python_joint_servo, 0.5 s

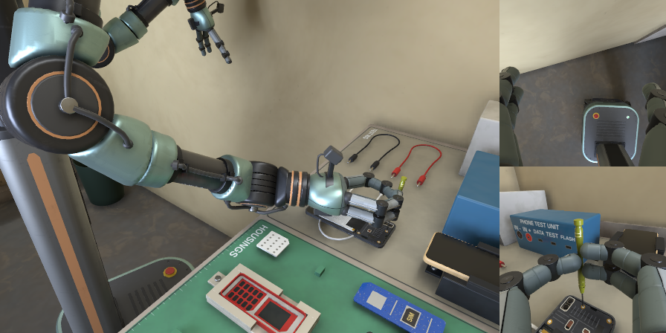R joints -32 20 91 80 50 41, 368 -509 79, 75 -66 -2, -66 -75 2, 0, tips 0 -10 130, 12 6 131, -12 6 131. L joints -4 2 129 1 -103 91, 439 242 161, 37 0 -93, 0 -100 0, 126, tips 0 75 145, 12 -74 147, -12 -74 147. Torso joints 794. Base. Camera -75 -741 398, 47 72 -51, 84 -55 0
right.servo_j([-0.556, 0.343, 1.582, 1.397, 0.864, 0.711])
right.gripper.move(0.000)
right.move_thumb(0.000, -0.010, 0.130)
right.move_index(0.012, 0.006, 0.131)
right.move_middle(-0.012, 0.006, 0.131)
left.servo_j([-0.073, 0.027, 2.257, 0.022, -1.802, 1.587])
left.gripper.move(0.126)
left.move_thumb(0.000, 0.075, 0.145)
left.move_index(0.012, -0.074, 0.147)
left.move_middle(-0.012, -0.074, 0.147)
torso.move(0.794)
base.move(0.000, 0.000, 0.000)

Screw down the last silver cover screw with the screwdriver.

right.servo_j([-0.334, 0.152, 1.504, 1.579, 1.184, 0.411])
right.move_thumb(0.000, 0.007, 0.119)
right.move_index(0.012, -0.011, 0.118)
right.move_middle(-0.012, -0.012, 0.115)
